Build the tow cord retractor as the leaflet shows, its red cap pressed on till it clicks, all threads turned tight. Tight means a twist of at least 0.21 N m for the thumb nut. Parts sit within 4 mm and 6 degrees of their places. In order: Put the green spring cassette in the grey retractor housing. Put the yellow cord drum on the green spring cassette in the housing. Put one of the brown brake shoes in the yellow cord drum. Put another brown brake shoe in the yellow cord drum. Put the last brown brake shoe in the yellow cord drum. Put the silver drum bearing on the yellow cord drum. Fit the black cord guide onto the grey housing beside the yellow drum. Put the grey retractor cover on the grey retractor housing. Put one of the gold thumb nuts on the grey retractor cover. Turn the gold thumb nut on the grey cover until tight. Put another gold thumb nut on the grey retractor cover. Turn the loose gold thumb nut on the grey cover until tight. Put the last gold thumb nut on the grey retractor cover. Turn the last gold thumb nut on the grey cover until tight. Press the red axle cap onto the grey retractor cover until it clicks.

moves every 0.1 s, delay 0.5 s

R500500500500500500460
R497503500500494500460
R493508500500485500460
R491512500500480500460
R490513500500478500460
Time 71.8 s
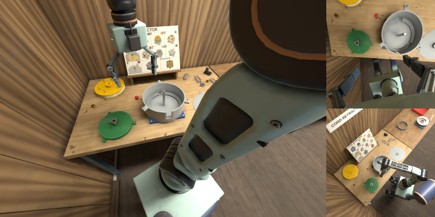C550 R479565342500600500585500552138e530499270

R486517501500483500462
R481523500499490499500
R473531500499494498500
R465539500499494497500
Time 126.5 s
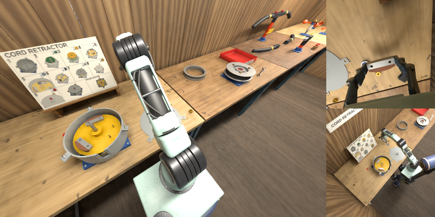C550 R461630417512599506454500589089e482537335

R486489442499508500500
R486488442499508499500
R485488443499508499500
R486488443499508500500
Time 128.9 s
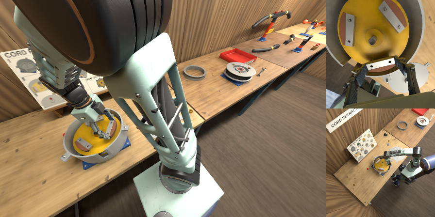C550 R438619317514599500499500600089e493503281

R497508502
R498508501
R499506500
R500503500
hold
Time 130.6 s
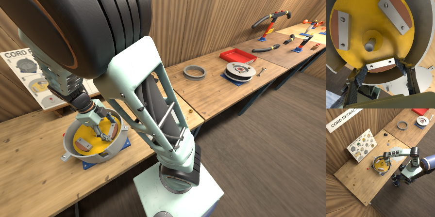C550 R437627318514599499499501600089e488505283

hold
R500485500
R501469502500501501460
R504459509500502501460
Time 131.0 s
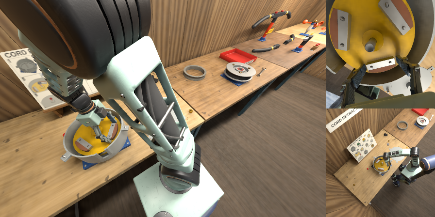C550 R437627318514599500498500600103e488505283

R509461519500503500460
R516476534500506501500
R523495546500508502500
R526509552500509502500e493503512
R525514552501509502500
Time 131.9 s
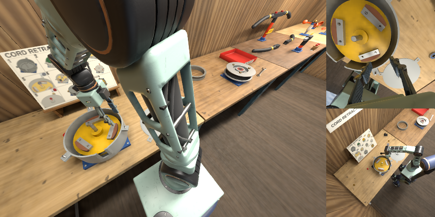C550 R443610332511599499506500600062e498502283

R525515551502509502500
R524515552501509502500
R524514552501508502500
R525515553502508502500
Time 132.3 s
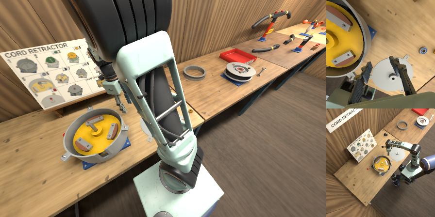C550 R454617354508600498519500598062e492505292

R525515551502509503500
R524516549502509503500e499524536
R518522537501506502500
R510527523501503501500
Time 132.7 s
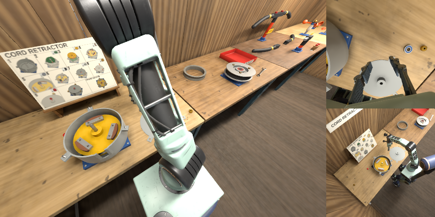C550 R464623377505600498532500595062e488511305

R504520510502502500500
R501511503
R499504499501500500500
R499502499
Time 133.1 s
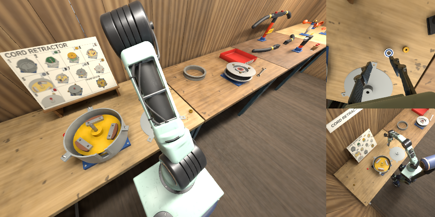C550 R475630399501600499544501590062e487521322

hold
hold
R498510502
R496519504
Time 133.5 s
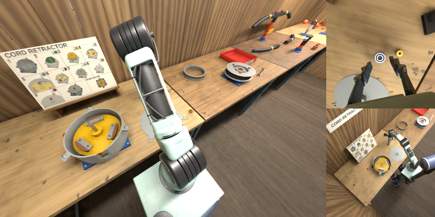C550 R478639406500600500548500588062e486527329

R496521503
R498515501
R500508499
hold
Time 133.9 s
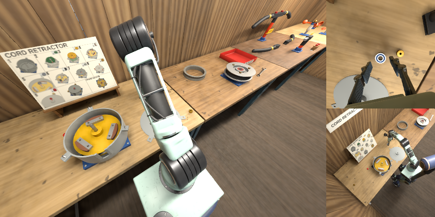C550 R478639406500600500547500588062e486527329

hold
R500499500500500500466
hold
hold
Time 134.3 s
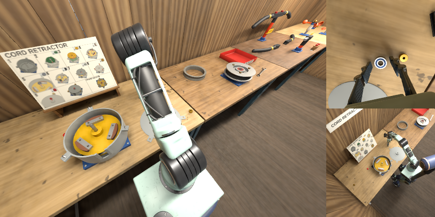C550 R477647406500600500547500588062e485531332

hold
hold
hold
hold
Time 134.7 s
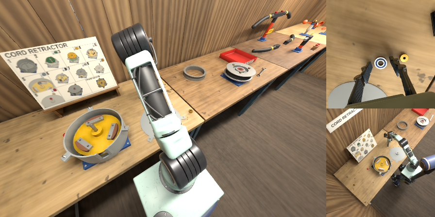C550 R477647406500600500547500588061e485531332

hold
R499484498
R496469493
R486465479
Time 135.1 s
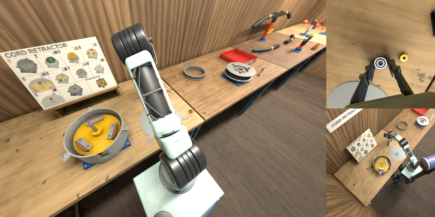C550 R477647406500600500547500588041e485531332

R475472464
R470476456
R469478454e495478462
R469479454
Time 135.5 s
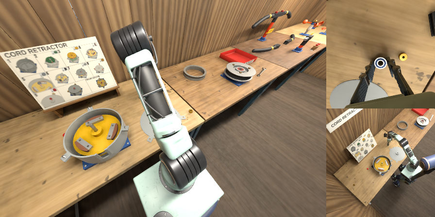C550 R477643406500600500547500588040e485529330

R469479454
R469479453
R470479454
R470479454
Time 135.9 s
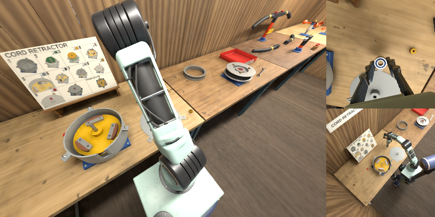C550 R466630390500600501547499588040e485519317

R469479454
R468479454
R469480455
R470479454
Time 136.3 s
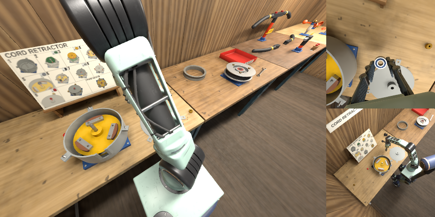C550 R453621370500600501547499588040e486510301

R469478454
R469479455
R470481455
R472487459
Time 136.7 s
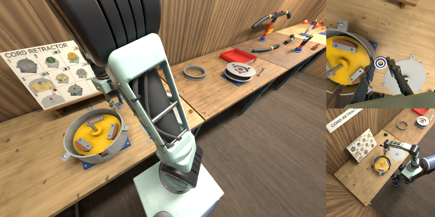C550 R439612350500600500547499588040e490505289

R478495467
R487501481
R496503494
R500504500
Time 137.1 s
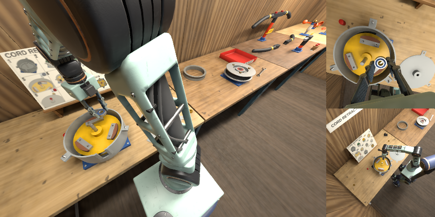C550 R426603329500600500547500588040e493503282

R500503501
hold
hold
hold
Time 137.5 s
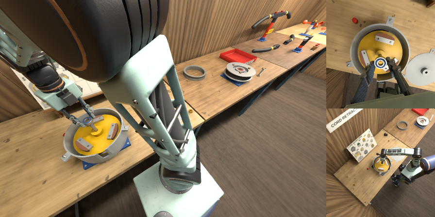C550 R418601317500600500547500588040e493503279

R500507499501500500500e497501496
R500514499
R500513499501500500500
R500508500
R500504499
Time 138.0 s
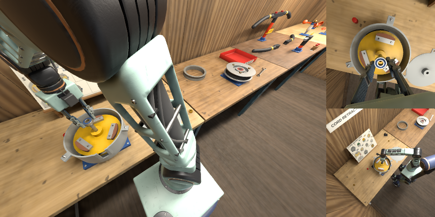C550 R418602317500600500547500588040e492503279

R500504499
hold
R500501500
hold
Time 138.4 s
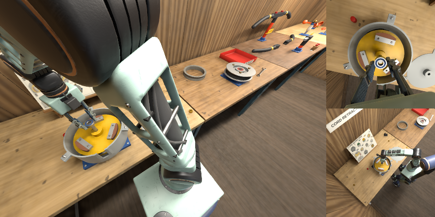C550 R418606317500600501547499588040e491503278

hold
R500516500
R500530500
R500529500
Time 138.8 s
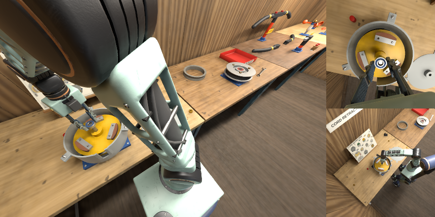C550 R418608317500600501547499588040e490503278

R500517500
R500511500
R500508500
R500504500
hold
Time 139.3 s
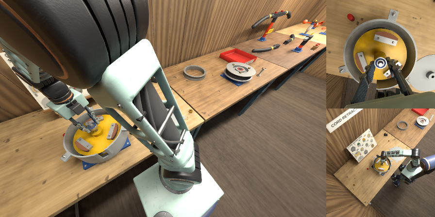C550 R418615317500600501547499588040e487505279

hold
R500503500500500500517
hold
hold
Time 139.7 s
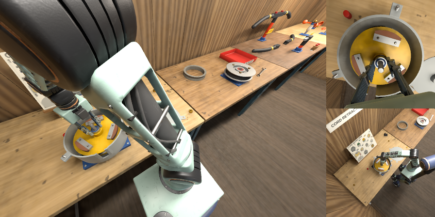C550 R418620317500600501547499588040e485506279

hold
hold
hold
hold
hold
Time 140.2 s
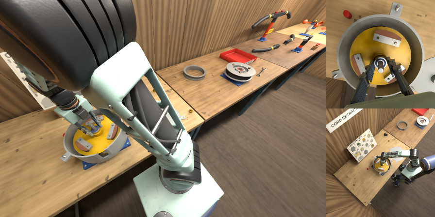C550 R418621317500600501547499588046e484506279

R500484500
R501467501500501500500
R503456506501501500500
R506456514502502501491
R513465529503504503500
R521479544505506504500
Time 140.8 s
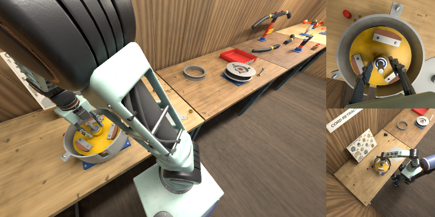C550 R418621317500600501547499588058e484506279

R524496552506507505500
R524507554507507506500
R525511555507507506500
R526511555507507506500
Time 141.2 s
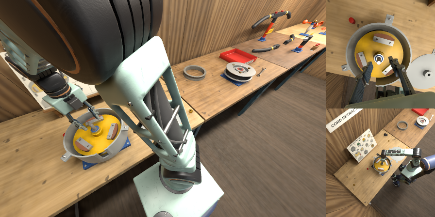C550 R419605320499600502549498587058e493503279

R525511555507507506500
R525512555507507506500
R524511554507507505500
R525511555508508506500e490505515
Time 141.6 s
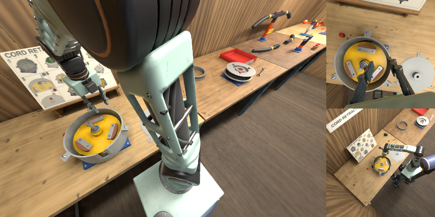C550 R429601341492599511557496582049e499501281

R525511555508507506500
R524511554507507506500
R525511556507507506500
R524510555508507506500
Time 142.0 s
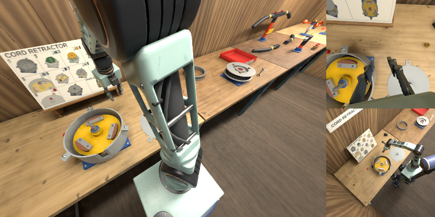C550 R439606365484596521566494575049e499502286

R524510555508508506500
R524510555507507506500
R524511555507507506500
R525511556508507506500
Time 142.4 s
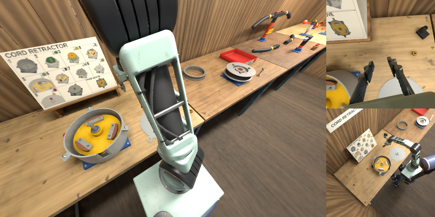C550 R450611389479592533574493566049e495505294

R524510555508507507500
R524510555507507507500
R523510555507507506500
R522511554508507506500
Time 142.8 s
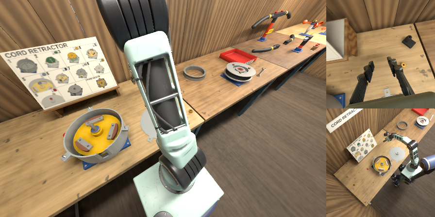C550 R461615413476586544582494557049e495510308

R520514548507507506500
R516517539506505505500
R507513523504503503500e513518518
R501508508e505508507
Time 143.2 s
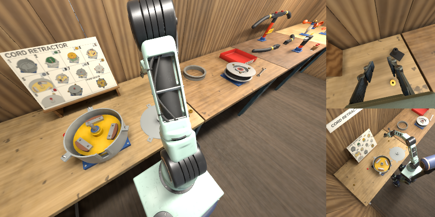C550 R473620437474579555588496547049e500518324

R497503500e502502502
hold
hold
R498500500
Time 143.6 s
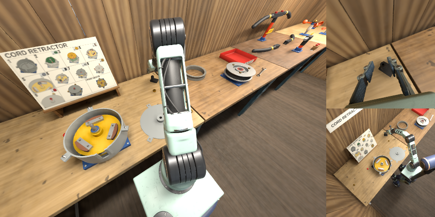C550 R482627457474572564592499538049e509529339

hold
hold
hold
hold
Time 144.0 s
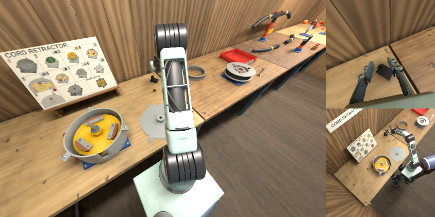C550 R483629460474571566593499537049e510531340

R499500500
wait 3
R496507500500499500500
R493514501
R495519501500499501500
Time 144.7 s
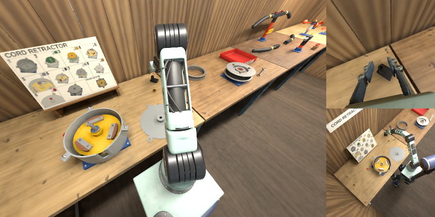C550 R482629460474571566593500537049e510531341

R498519501
R501518500
R500516500
R500514500
R500511500
